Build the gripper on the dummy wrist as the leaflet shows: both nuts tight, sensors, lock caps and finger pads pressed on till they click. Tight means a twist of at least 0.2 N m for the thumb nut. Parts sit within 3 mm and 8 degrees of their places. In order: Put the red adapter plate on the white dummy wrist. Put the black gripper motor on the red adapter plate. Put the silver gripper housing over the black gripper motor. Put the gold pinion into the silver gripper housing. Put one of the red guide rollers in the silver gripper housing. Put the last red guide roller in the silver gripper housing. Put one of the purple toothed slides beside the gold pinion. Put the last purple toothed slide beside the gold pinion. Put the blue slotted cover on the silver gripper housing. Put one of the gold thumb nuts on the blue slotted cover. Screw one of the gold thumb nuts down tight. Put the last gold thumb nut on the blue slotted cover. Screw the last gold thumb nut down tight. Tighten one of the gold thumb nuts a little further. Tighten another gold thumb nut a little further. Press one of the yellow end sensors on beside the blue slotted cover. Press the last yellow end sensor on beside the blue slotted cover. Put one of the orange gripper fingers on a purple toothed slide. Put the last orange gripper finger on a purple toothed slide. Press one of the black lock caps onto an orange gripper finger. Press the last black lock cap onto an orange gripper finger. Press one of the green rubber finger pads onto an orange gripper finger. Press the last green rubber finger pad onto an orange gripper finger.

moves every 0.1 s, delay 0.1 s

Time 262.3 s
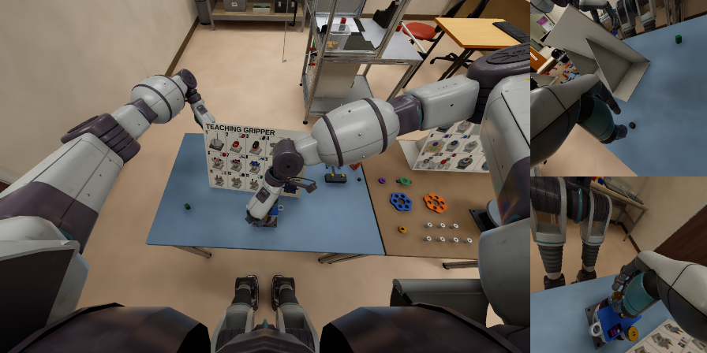C560 R501652299504600503429505430018t519540652i535578654m508579655e615549329 L432668406500600500427500568015t521467653i523417655m509446593e400585323 E500560

R500500501500481500500t502494501i499503500
R500500501500482500500i499501500
R500500500500482499500
R500500500500482499500
R499500500500482499500e480498510
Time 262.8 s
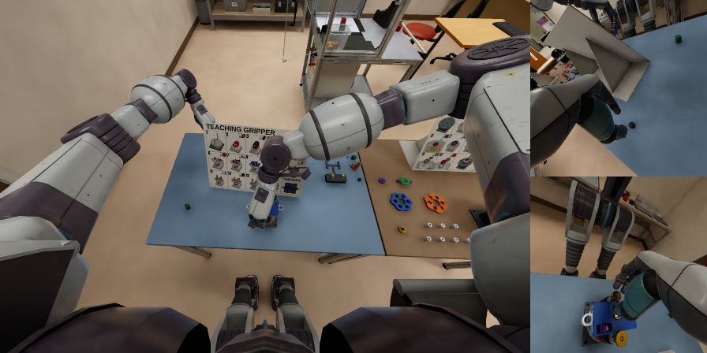C560 R501652299502600505459506409028t521534653i534582654m509582655e607550333 L432668405500600500427500568015t521467653i523417655m509446593e400585323 E500560

R499500501500482500500
R499500500499481500500
R500500500499481499500
R500500500500482499500e478497509
R500500501500482500500
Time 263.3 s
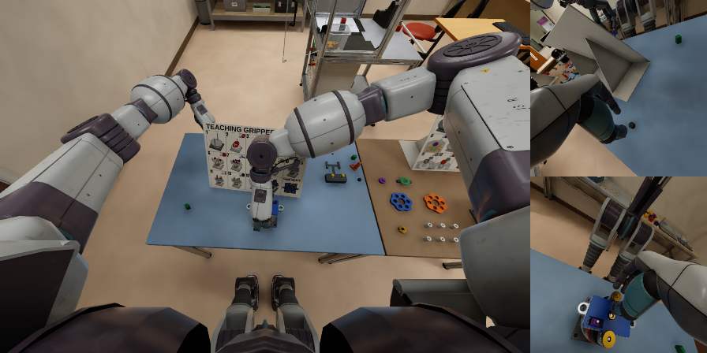C560 R501652299501600505488505401028t521534653i534582654m509582655e598550337 L432668405500600500427501568015t521467653i523417655m509446593e400585323 E500560

R500500500500482500500
R500500499500482499500
R499500500500482499500e477495508
R499500501500481500500
R499502500500481500500
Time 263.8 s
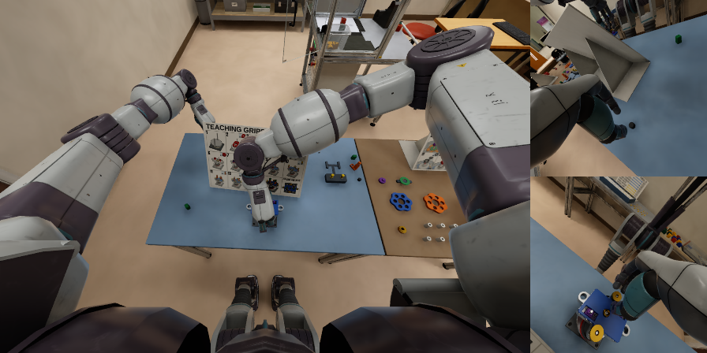C560 R501652299499600505520505402028t521534653i534582654m509582655e588548341 L432668406500600500427500568015t521467653i523417655m509446593e400585323 E500560

R500504499500483500500
R500505500500489499500
R500504500
hold
R500501500
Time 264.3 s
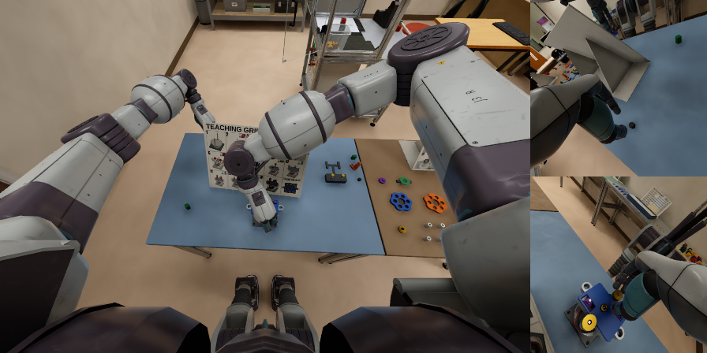C560 R501654299499600504540504408028t521534653i534582654m509582655e582549342 L432668406501600500427501568015t521467653i523417655m509446593e400585323 E500560

hold
hold
Rt500501500m500498500
Rt500505500i500496500m500495500
hold
Rm500495500
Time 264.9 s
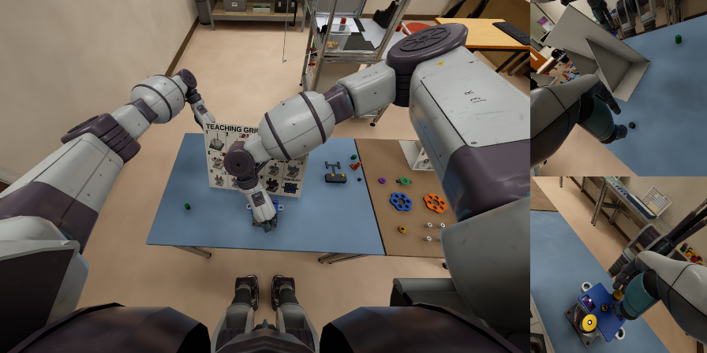C560 R501654299499600504540504408020t521538653i534579654m509578655e582549342 L432668406500600500427501568015t521467653i523417655m509446593e400585323 E500560

Rt500503500i500501500m500495500
Rt500503500i500501500m500495500
Rt500501500m500500499
Rt501511497i499494499m500494497
Rt502524492i498487497m499488494
Rt504533486i498483494m499482492
Rt503526490i498487496m499486494
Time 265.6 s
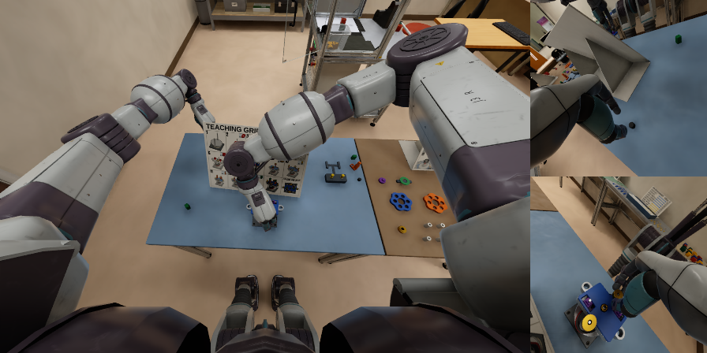C560 R501654299499600504539504408014t522541653i533577654m508575654e582549342 L432668406501600500427501568015t521467653i523417655m509446593e400585323 E500560

Rt502522492i498489496m500488495
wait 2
R500500500501501500500
R499500502501508500500e507498499
R498499504500515500500
R498499507500518501500t502524491i498487496m499487494
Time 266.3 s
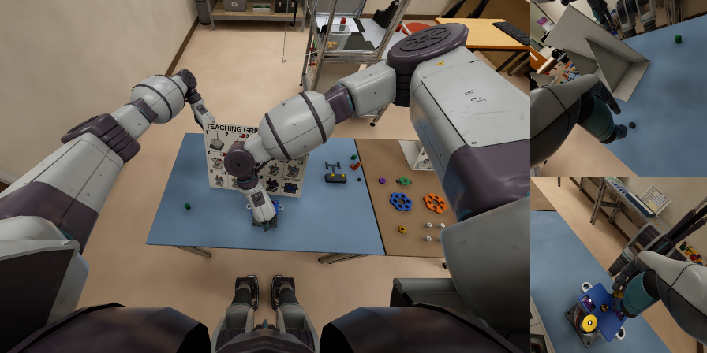C560 R501654299500600505530505405014t521542652i534577654m509575655e585549341 L432668405501600500427501568015t521467653i523417655m509446593e400585323 E500560

R499500508501519501500t504526490i498485495m499484493e521500494
R499499508501520500500t505528488i497483494m499482491e521499494
R500499507501520500500t506528488i496481493m499480491e522499493
R501500506501520501500t507527489e523500492
R501499505501520501500i496480493
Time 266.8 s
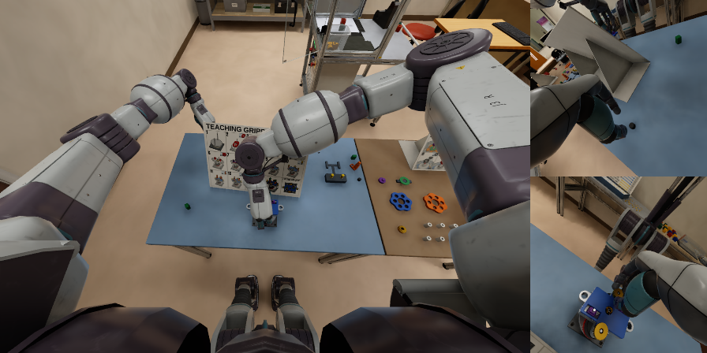C560 R501654300501600505497505400011t517546651i535579654m508576655e595550338 L432668406501600500427500568015t521467653i523417655m509446593e400585324 E500560

R501499505501520501500
R501500505501519500500
R501500505501515500500t512526489m500479490
R501499504501510501500
R501499504501508501500e509496496
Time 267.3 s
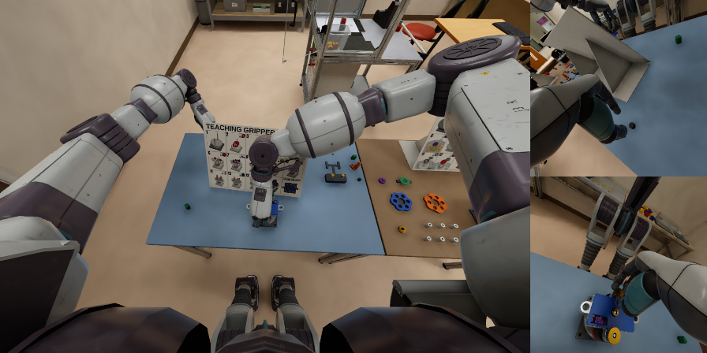C560 R501654300503600504472505404009t515547650i537577654m507576655e604551335 L432668406501600500427500568015t521467653i523417655m509446593e400585324 E500560

R501500504501508500500t514525490
R501500504501508500500
R501500503501508500500
R501500503501512500500t513525489i494480492m500478489
R502500503501516500500
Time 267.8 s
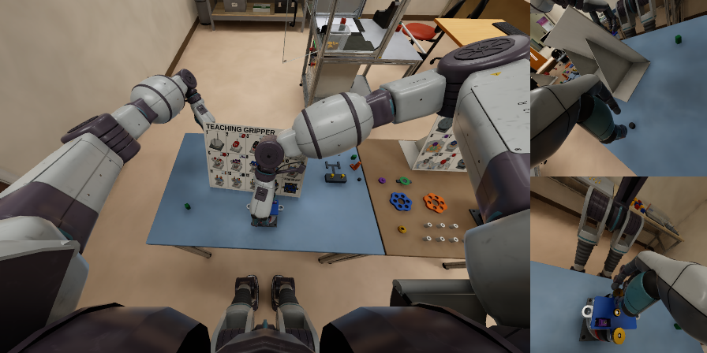C560 R502654301503600504460505408009t518547651i537577654m507576655e607550333 L432668406501600500427501568015t521467653i523417655m509446593e400585324 E500560

R502500503501515501500
R502500503501511501500e511497495
R502500503500508500500
R501500503500508500500t513525489
R502500503500508500500
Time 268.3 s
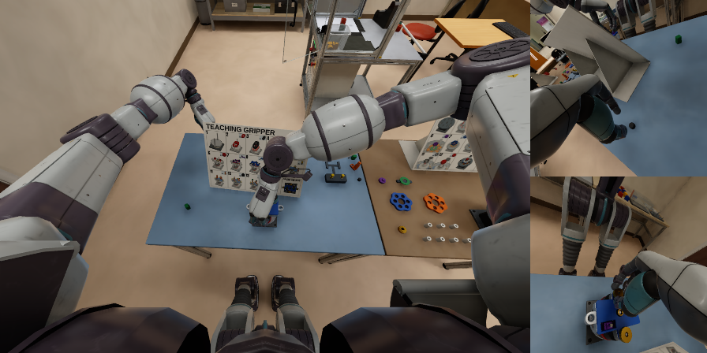C560 R502654300503600504443505418010t519547651i537577654m507577655e612550331 L432668405500600500427501568015t521467653i523417655m509446593e400585323 E500560

R502500503501508500500
R502500503501508500500
R502500503501508500500
R502500503500507500500
R502500503500507500500t514525489i493479492
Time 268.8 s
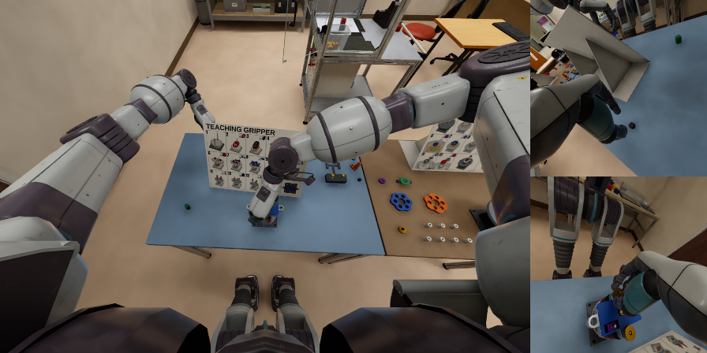C560 R502654300504600503434505425010t519546651i537577654m507577655e616550329 L432668405501600500427501568015t521467653i523417655m509446593e400585323 E500560

R502500502501508500500
R502500502501508500500e505494497
R502500503501508499500
R503500503501508499500
R504500502501508500500
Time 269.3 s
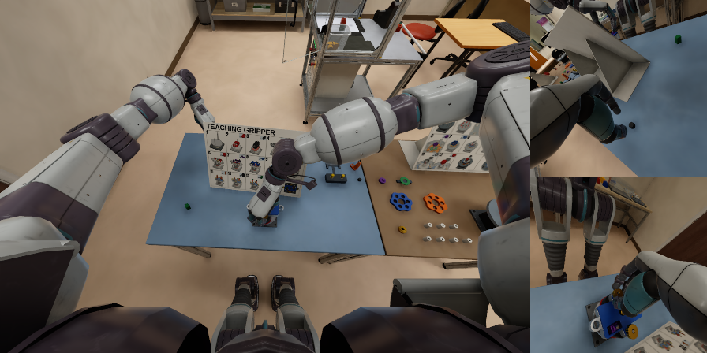C560 R502654300505600503426505433012t521545651i534579655m508575655e617548328 L432668406501600500427501568015t521467653i523417655m509446593e401585324 E500560

R504501502500507500500t512527489i496476491m500481491
R504501502500507500500
R504500502501507500500
R505500501501505500500
hold
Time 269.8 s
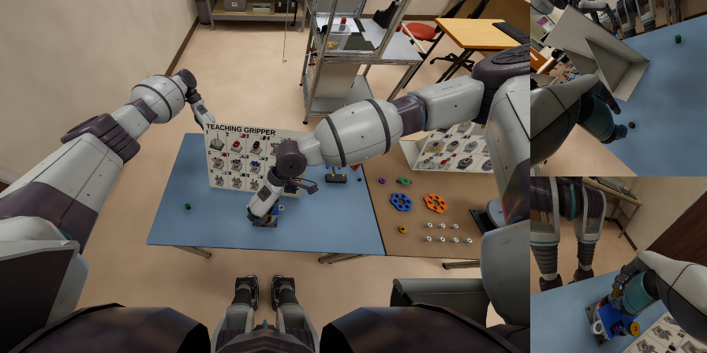C560 R502654300504600503419505441012t523545652i534580655m510574654e620549326 L432668405501600500427501568015t521467653i523417655m509446593e401585323 E500560

hold
R502501498500498499500t507521492i496481493m498486493
R499501495500496499500t502507498i499493498m499495498
R499499494t499500500i500501500m500501500
R500497496500498500500t500501500
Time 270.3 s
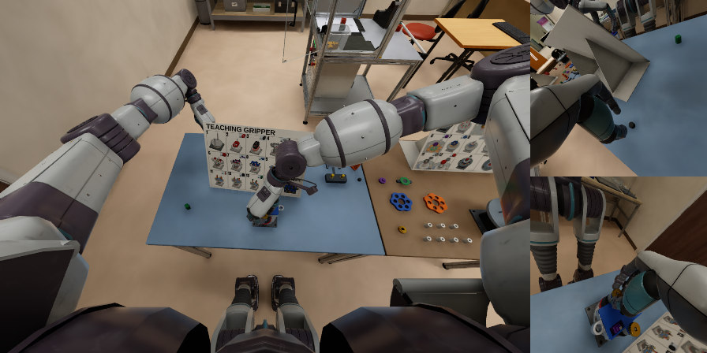C561 R501654299505600503421505439014t522541652i534579655m508573654e618549327 L432669405501600500427501568015t521467653i523417655m509446593e400585323 E500560

R500495496500492500500t501501499i500503500m501503500
R500494496500484500500i500502500m501502500
R500496498500480500500t501500499i500504500m501503500e484496510
R500499500500479500500t500496500i500504500m500507500e482498510
R500501501500479500500t499493501i500502500
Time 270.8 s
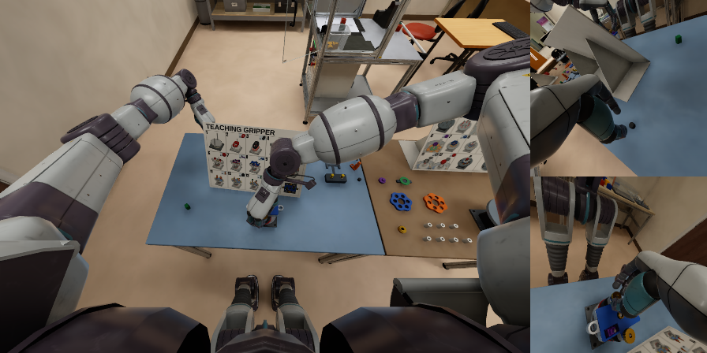C560 R501652299503600505439506421021t523540652i534584655m510579655e613548331 L432668405500600500427501568015t521467653i523417655m509446593e400585323 E500560

R500500500499479499500t499493501i499499500m499504500
R500500500499480499500t499496501i499497500
R499499500500480500500m500499500e479499510
R499500501500480500500i500499500
R499500501500479499500
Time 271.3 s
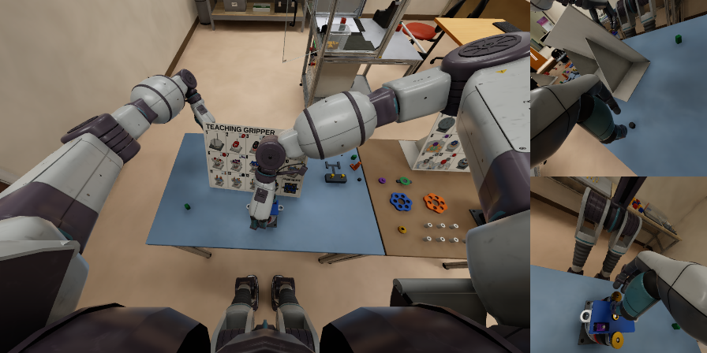C560 R501652299501600505471505404029t522533653i533582655m509582655e603548335 L432668405500600500427500568015t521467653i523417655m509446593e400585323 E500560

R500500500500480499500
R500500500500480499500e477497509
R500500500500480500500
R499500500500479500500
R499500500500480499500e476497508
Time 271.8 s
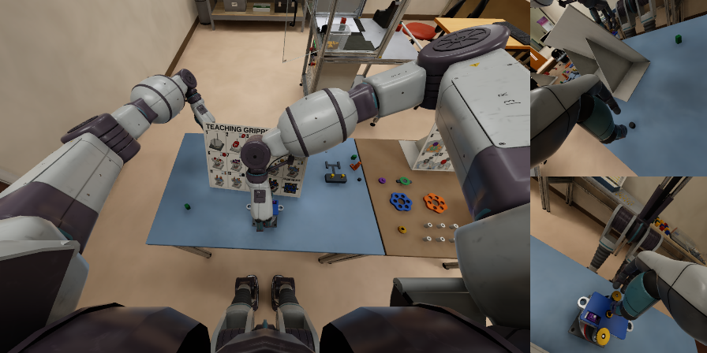C560 R501652299499600505508505400028t522533653i534582655m509582655e593548339 L432668406501600500427501568015t521467653i523417655m509446593e400585324 E500560

R500500500500480499500
R500502500500480499500
R500504500500481500500e477499507
R499505500500488500500e484499505
R499504500
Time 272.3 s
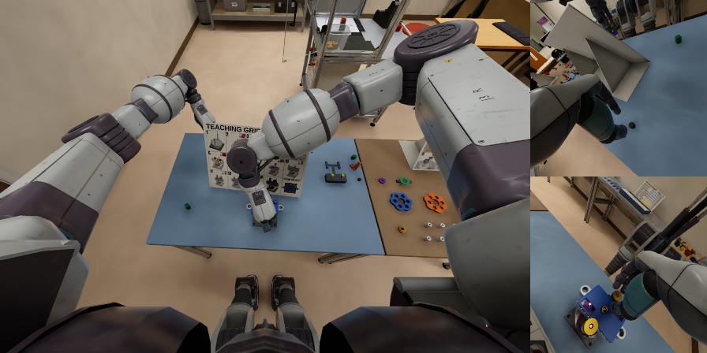C560 R501653298498600504539505408028t522533653i534582655m509582655e583547342 L432669405500600500427501568015t521467653i523417655m509446593e400586323 E500560

hold
R501501500
hold
hold
Rt500502500i500498500m500498500
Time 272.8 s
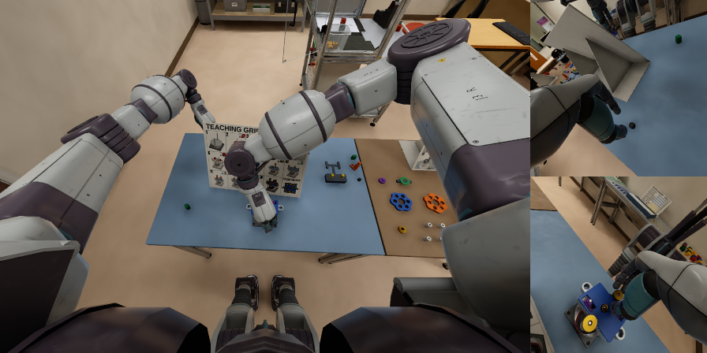C560 R501654299498600505539505408028t522533653i534582655m509582655e582548342 L432668405500600500427500568015t521467653i523417655m509446593e400585323 E500560

Rt500505500i500494500m500495500
Rm500494500
Rt500505500i500494500m500494500
Rt500504500i500499500m500499500
Rt500504500
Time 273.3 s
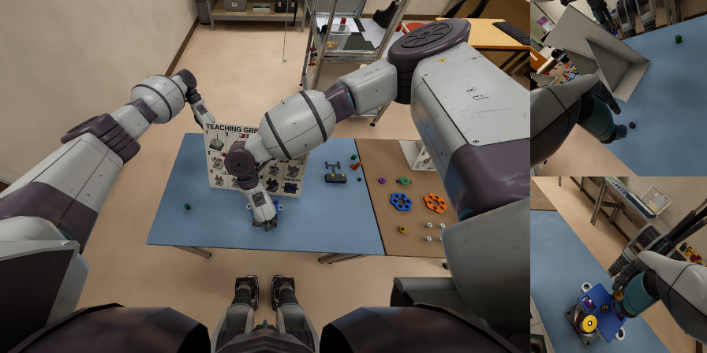C560 R501654299498600505539505408018t522540654i534578655m509578655e582548342 L432668405500600500427500568015t521467653i523417655m509446593e400585323 E500560

Rt501511497i499492498m499493497
Rt502524491i498485495m499486494
Rt504533485i497480492m499481491
Rt503532486m499483492
Rt503533486i496481493m499482492
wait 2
R499499502500507500500
